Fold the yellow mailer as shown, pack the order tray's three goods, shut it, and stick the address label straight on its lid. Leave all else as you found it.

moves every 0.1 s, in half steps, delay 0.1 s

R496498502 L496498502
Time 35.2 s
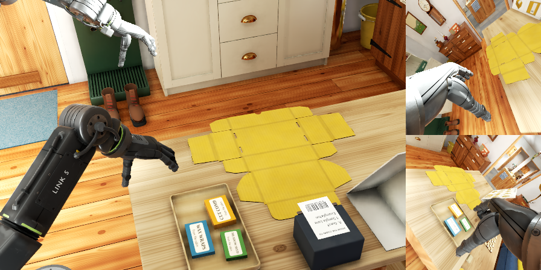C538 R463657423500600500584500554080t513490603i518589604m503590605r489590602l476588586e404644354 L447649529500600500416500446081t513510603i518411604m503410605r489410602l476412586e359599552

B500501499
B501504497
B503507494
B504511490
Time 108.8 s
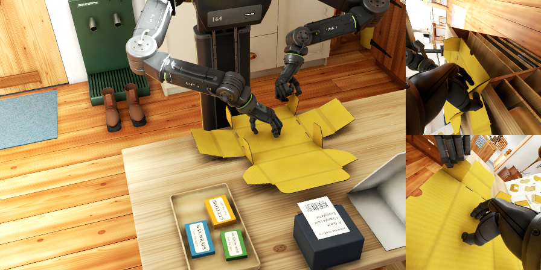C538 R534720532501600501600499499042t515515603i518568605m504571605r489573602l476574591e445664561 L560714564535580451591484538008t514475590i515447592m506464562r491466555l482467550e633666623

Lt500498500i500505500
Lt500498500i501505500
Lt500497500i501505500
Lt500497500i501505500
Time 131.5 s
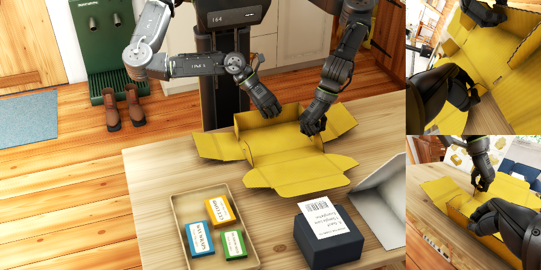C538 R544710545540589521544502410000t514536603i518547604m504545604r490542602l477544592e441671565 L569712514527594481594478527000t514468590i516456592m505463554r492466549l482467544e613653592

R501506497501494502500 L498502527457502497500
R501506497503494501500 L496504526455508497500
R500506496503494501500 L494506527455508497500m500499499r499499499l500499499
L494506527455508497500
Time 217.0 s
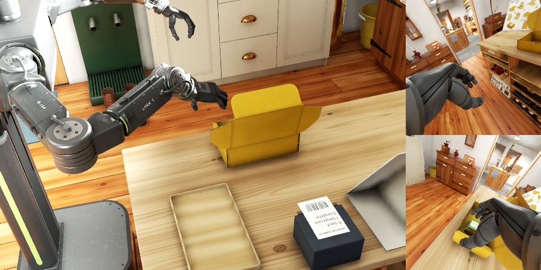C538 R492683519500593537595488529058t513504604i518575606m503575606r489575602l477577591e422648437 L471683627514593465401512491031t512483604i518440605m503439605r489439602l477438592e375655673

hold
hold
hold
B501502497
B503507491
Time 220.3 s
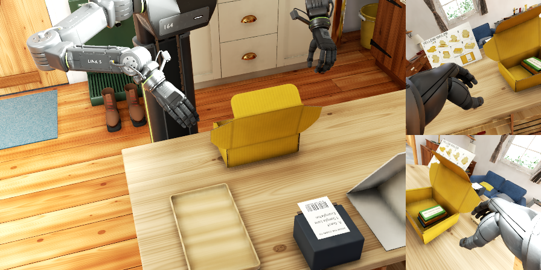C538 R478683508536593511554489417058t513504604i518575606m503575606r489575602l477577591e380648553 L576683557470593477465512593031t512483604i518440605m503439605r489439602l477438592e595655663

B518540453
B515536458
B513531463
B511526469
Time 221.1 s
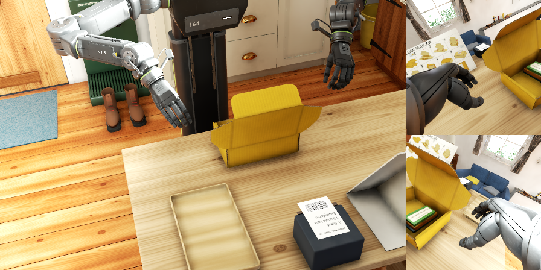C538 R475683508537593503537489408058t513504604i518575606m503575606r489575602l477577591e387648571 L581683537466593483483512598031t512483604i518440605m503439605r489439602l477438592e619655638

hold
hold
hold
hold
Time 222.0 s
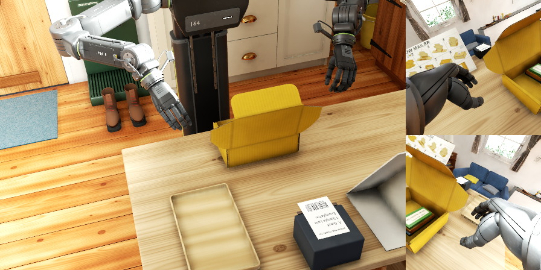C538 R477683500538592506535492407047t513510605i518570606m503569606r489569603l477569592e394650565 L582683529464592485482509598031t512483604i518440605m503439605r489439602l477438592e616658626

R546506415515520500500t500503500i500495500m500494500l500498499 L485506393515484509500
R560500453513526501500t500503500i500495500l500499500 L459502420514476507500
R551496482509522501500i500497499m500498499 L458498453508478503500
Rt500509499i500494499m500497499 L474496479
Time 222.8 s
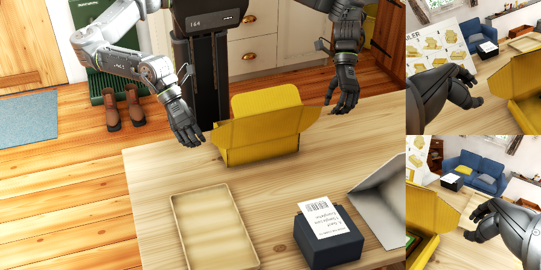C538 R487684486539591510521502402028t513519604i518560605m503560605r489561603l477563592e408650555 L577684510461591490470498595031t512483604i518440605m503439605r489439602l477438592e607659609

R515498504e512494493 L486498497
R542498512500498500500 L461498490497502499500
R566498517498496501500 L436498484497504499500e478496468
R578500521497494499500 L424500480497506499500e471498462
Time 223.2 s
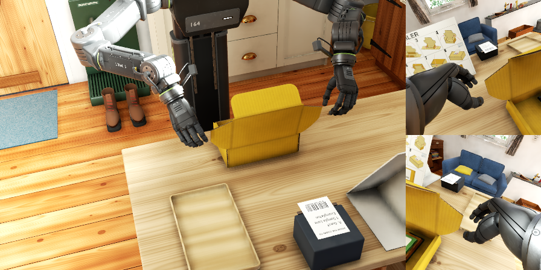C538 R491684487539591510521502402029t513518605i518560605m503560605r489561603l477563592e411650554 L573684509461591489470498596031t512483604i518440605m503439605r489439602l477438592e605659606

R566500517 L432498483
R542498512 L457498490
hold
hold
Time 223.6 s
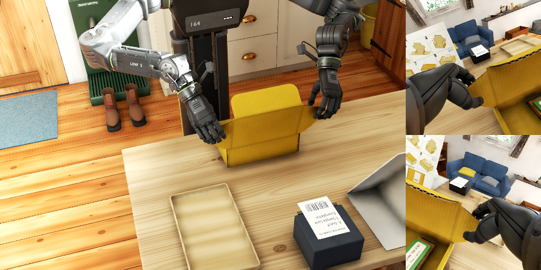C538 R501685489539591510523501403029t513518605i518560605m503561605r489561603l477563592e416650552 L564685506461591490473499596031t512483604i518440605m503439605r489439602l477438592e602658603

hold
hold
Rt500503500i500498500m500497500r500496500l500497500 Lt500498500i500503500m500502500r500503500l500503500
Rt500505500i500496500m500495500r500494500l500495500 Lt500495500i500506500m500504500r500505500l500505500
Rt500505500r500494500 Lm500504501r500506500l500505500
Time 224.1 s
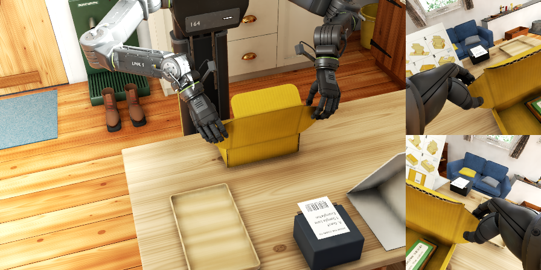C538 R501684489540591510524501403027t513520605i518559605m503559605r489559603l477561592e416650552 L563684505461591490473499596028t512481604i518441606m503440605r489441602l477439592e602658602

Rt500505500i500496500m500495500r500494500l500495500 Lt500496500i500506499m500504500r500506500l500505500
Rt500504500i500496500m500495500r500494500l500495500 Lt500497500i500506500m500505500r500506500l500505500
Rt500504500i500496500m500495500r500494500l500495500 Lt500497500m500506500r500506500l500505500
Rt500504500i500496500m500495500r500494499l500495500 Lt500497500i500504500m500505500r500506500l500505500
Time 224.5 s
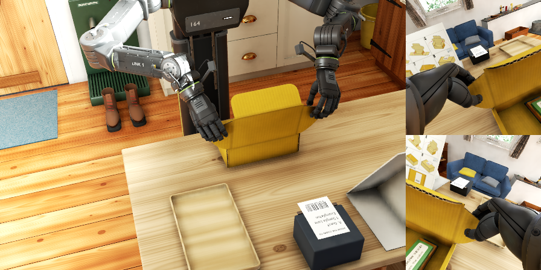C538 R501684489540591510524501403015t513526605i518554605m503552605r489551603l477555592e416650552 L563684505461591490473499596017t512477604i518449605m503446605r489448602l477446592e602658602

Rt500504500i500496500m500495500r500494499l500495500 Lt500496500i500506500m500505500r500506500l500505500
Rt500505500i500496500m500495500r500494500l500495500 Lt500496500m500505500r500506500l500505500
Rt500505500i500496500m500495500l500495500 Lt500496500i500506500m500505500r500505500l500506500
Rt500505500i500496500m500495500l500495500 Lt500496501m500506500
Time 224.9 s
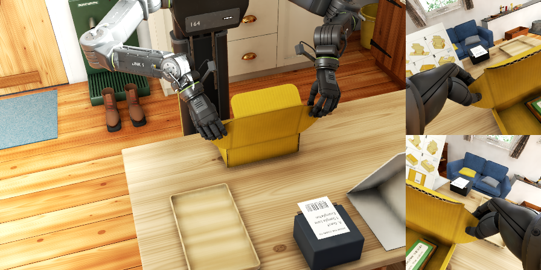C538 R501684489540591510524501403004t513531605i518549605m503546605r489544602l477549592e416650552 L563684505461591490473499596006t513472604i518455606m503453606r489456603l476452592e602658602

Rt499500500i500495500m500496500l500496500 Lt500496500
Rt500500499i500495500m500499499 Lt500495500
Rt500504499i500497500m500499499l500498500 Lt501491497i499507498m501502499r500504499l501505500
Rt502520493i499493497m500495498r501497499l500496500 Lt503475488i498516493m501506496
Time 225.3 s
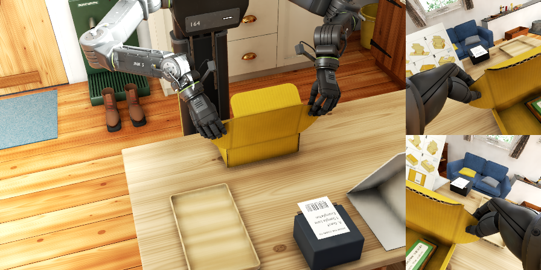C538 R501684489540591510524501403001t513530605i518545606m503544605r489543603l477544592e416650552 L563684505461591490473499596001t513470605i518456606m503457606r489458603l476456592e602658602

Rt504534483i498486492m501491496r501495498 Lt506463477i497523488m501510494r502506497
Rt506541473i498480488m501487493r501493497 Lt506461474i497525486m501511493r502507497
hold
R500498504500502500500i494479488 L499498503500498500500i497526485
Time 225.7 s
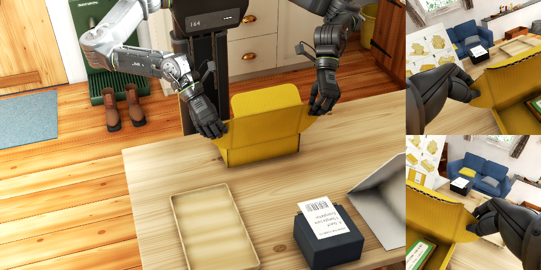C538 R501684489539591510524501403000t514534604i520544605m504543606r489542602l477540592e416650552 L563684506461591490473499596000t513467604i518457606m503458605r489460602l477460592e602658602

R499498507505514502500i497478487m500487492r502493497 L498498505505486502500m502510494r502506497
R498496510512528503500t505538474 L498498510512472503500r502506497
R498496512518540506500 L497496512517462504500
R499496513519544505500 L495496513519456505500
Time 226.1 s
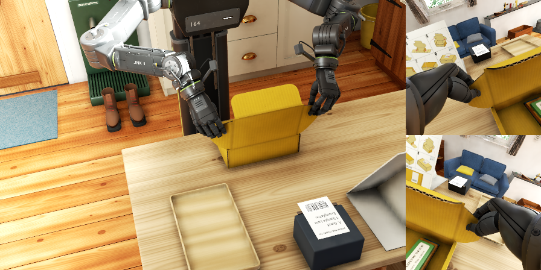C538 R501684490539591510517504402000t514535604i518545605m504543605r490541602l477540592e417649551 L563684506460591490467496594000t514467604i518457606m503459604r489460602l477460592e602658602

R499496513519546505500 L493496514519454505500e489472479
R500496515519546505500e528484490 L490496513519454505500e491458478
R503494516519546505500e530470489 L488494514519454505500e491448480
R503494518518542506500e533456490 L488494514518458506500e489448479
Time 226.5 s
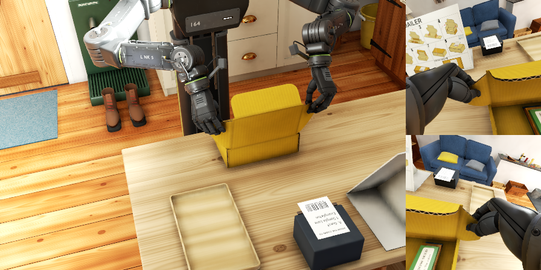C538 R501684492539591510488516402000t514534604i517544605m503543605r490541602l477540592e421646549 L562684508461591490441484579000t513467604i518458605m503459604r489460602l477460592e600652598

R504496514512530503500 L491496510512470503500e488462481
R502496510 L494496507
R501496506503506501500
hold
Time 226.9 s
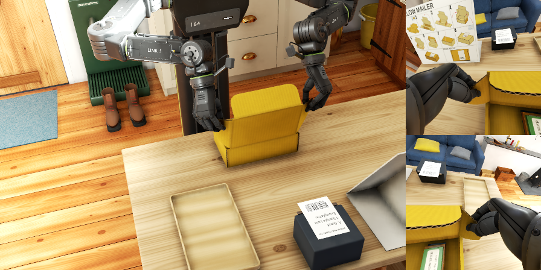C538 R502683494539592510472522407000t514534604i517544605m503542605r490540602l477540592e424642549 L561684509461591489430478568000t513467604i518458605m503459604r489460602l477460592e599647596

R501498502m501488494r500496498
Lt505462475i497525486m502509496
hold
R502498506t503535479i499482491m501490494 L495498504t503466480i497521489m502507497r501505497
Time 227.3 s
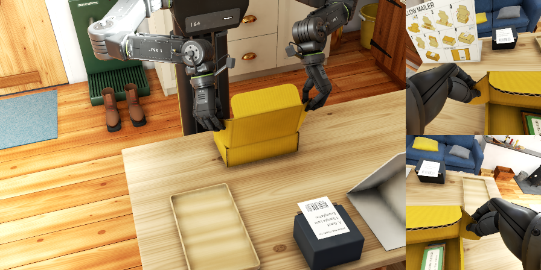C538 R502683494539592510472522407000t514534604i517544605m503542605r489540602l477540592e424642548 L561683509461592490430478568000t513468604i518458605m502459605r489461602l477460592e599647596

R505496513t502531483i499485492m501491495r501497499e503492497 L488496507t502470483i498519490r501505498e496494495
R510496518t502528485i499486493e506484498 L482496510501498502500t502472485i498517491m502505497r501504498e495490493
R514494518t502526487m501492496r501498499e508480499 L478494509t501474487i498516492e495480493
R515496515t500524488i498487494e508484499 L477496508t501476489m501504498r501503499
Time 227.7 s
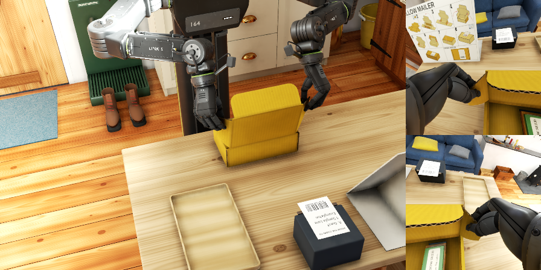C538 R502683495539592510471522407000t515534604i521546605m506543605r490539601l477540592e424640548 L559683510461592490429477567000t513467604i518455606m503459604r489463601l477460592e599645596

R514496512t499523489i496488495m498492496r500501500 Lt500478490i498518492r501500500
Rm500493497 Lt499480491m500503499r501500500
Rt500521491m501494497r499500500 Li498518493
Rt499520491 Lt498481491m500502499
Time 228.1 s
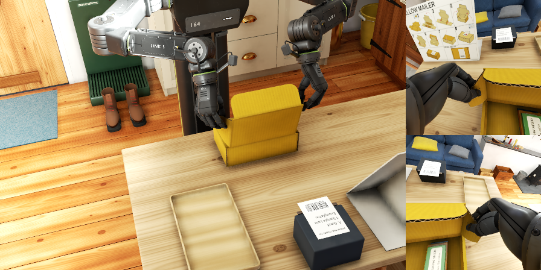C538 R503683496539592510471522407000t514535604i518548606m504542605r490539601l477540592e424639548 L558683511461592489428477566000t514467604i519454607m504459605r491464601l477460592e599644596

Rr500499500 Lr499499500
hold
R508498508t499515494i499489496m500495498 L491498504t498485494i498513495m500501500r500499500
R504498514t499505498i500496499m500498499 L489498511t499495498i499504499r501500500
R502496521t500499500i500501500m500501500r500501500l500501500e494492502 L488496518t500501500i500499500m500499500e503490503
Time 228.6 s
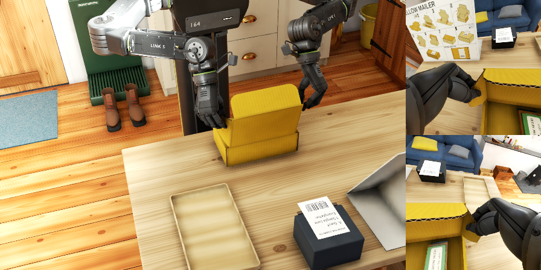C538 R503683496538592510471522407000t514535605i517548606m504543606r490538601l477540592e424638548 L558683511461591489428477566000t514468604i518454607m504459605r490463601l477460592e599644596

R503496523t500499500r499502500l500502500e496486502 L486496517t500501500i501499500m500499500r500499500l500498500e503484503
R507496521t500498500i500501500m500502500r499503500l500503500e503480501 L482496514t500501500i501499500m500498500r500498500l500497500e502478499
R512496519t500498500i500501500m500502500r499503500l500503500e506482499 L481496510t499502500i501498500m500497500r500497500l500497500e494480496
R514496518t499494500i501503499m500507499r500508500l500507500e510484498 L479496507t499505499i500494499m500492500r500492501l500494500e491482495
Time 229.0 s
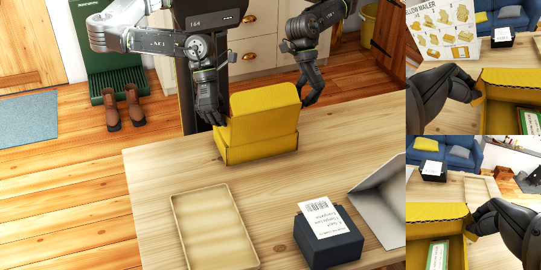C538 R503682499539592510471522407004t515532605i517553607m504545606r489541601l477543592e423636549 L556682513461591489429477566003t516471605i518452607m504458605r491462601l477458592e600641597

R516498517500496500500t498488499i501508498m500512499r499515501l499515500e512486497 L477496508498504501500t497511499i500487498m500487500r500486501l499486501e491488495
R515498515499494498500t498482498i501511497m500513499r500514501l499516500e508486499 L477498508497506499500t497517499i500483495m500487500r499480501l500481500e495498498
R514498513497492499500t499488500i501509498m500510500r501510501l500511500e506490499 L481498506497508499500t498512500i500486495m500488501l500485500
R513498514497490499500t499495500r501509500l500508500 L483498505496510500500t499503500i501492496r499490500l500491499
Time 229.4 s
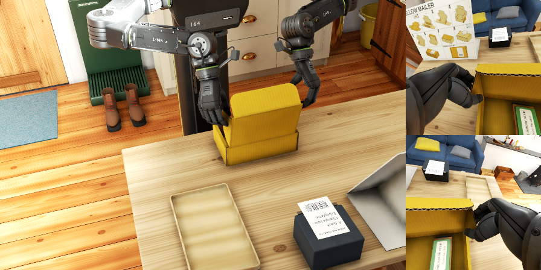C538 R506682501539592510473522406031t513518604i517566604m504558605r488555602l477558592e424633549 L553682514461591489430478568033t513484604i517434604m504444605r490444602l477442592e599640597

R509498511495486498500t500500501 L485498506496512500500m500496500
R507498510495484498500i502497500 L489498505493516499500i501503501m500498500
R503500507492482497500i502495500r500501500 L493498505492518497500i501507502m500499500
R500500504490478498500i502493501 L500500504490522498500i501510502
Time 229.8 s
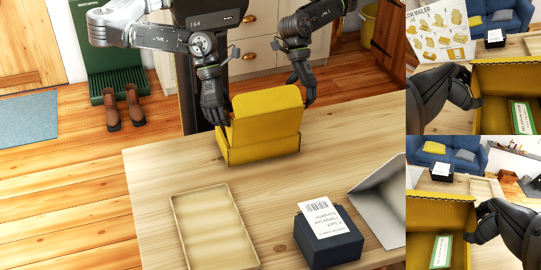C538 R507682503539592510479520404037t513516605i517571604m504561605r489562602l477564592e423633549 L551682515461591489434480573040t513484604i517426602m504438605r490438602l477436592e600640597

R487502499488470497500i502491501 L514502507488528497500t500499501i501512502
R472502495485464496500i502491501 L528502510486536497500i502512501
R460502489484460494500i501492500 L541504509484540498500t500499500i502510501
R459502485486458493500i501494500 L545502509485542500500i502507500
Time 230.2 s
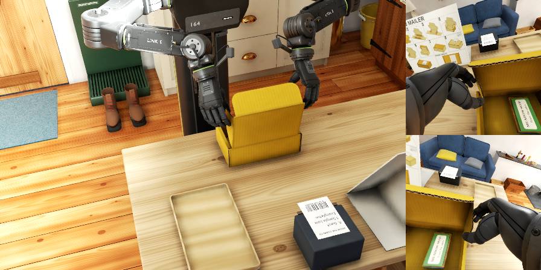C538 R505682502539592510493514401034t513516605i518566605m504561605r489562602l477564592e419635550 L553682515461592490445486582034t513484605i517436605m504438605r490438602l477436592e603642601

R461500486490456491500 L543500508486544504500i501504500
R464498487495456489500i500498500 L538496508490544507500i500502500e523508534
R467494490499456487500i499502500e468520516 L532494508491544510500i499498500e518506527
R470492491501458487500 L529492507494542511500i499496500
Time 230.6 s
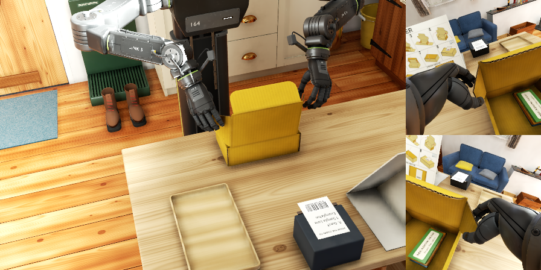C538 R499683500540591515519508402031t513516605i519560605m504562605r489562602l477564592e410637554 L560683517458590493468492594030t513483604i519443605m504438605r490438602l477436592e609644608

R471494488503458486500i499501500 L530494505495542513500
R476494480505460487500 L530494494499540513500
R487506455511470491500 L533506466505530513500
R500516435516482497500 L532518443513518510500
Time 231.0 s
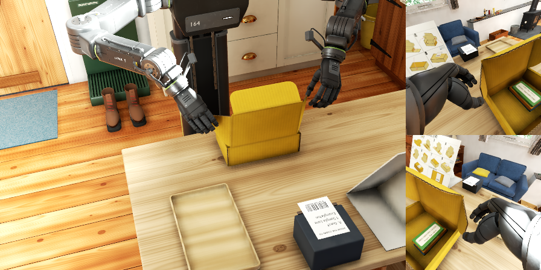C538 R493682497541587528545507411032t513516605i518562605m504562605r489562602l477564592e408642555 L566682517450586504495492600032t513483604i518439605m504438605r490438602l477436592e609647609

R505518446 L522520449511508506500
R505510470507498501500 L512512471
hold
hold
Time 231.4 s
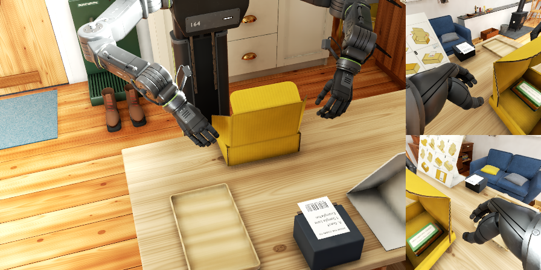C538 R494684489540584537550514414032t513516605i518562605m504562605r489562602l477564592e416645551 L569685509447584512501486599032t513483604i518439605m504438605r490438602l477436592e604648602

hold
hold
R516504513500504500500 L479500502500502500500
R531504526499506498500 L462500503500506500500
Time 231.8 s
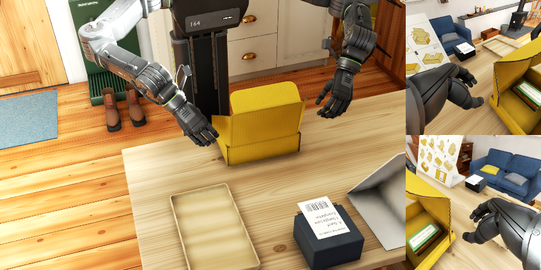C538 R494684489540584536549513414032t513516605i518562605m504562605r489562602l477564592e416644551 L569684509447584511500487599032t513483604i518439605m504438605r490438602l477436592e604648602

R536502528 L454498504
R536498524e513494495 L457498501
R534496523500502500500e513488495 L461498501
R531496528 L464498502e492496492
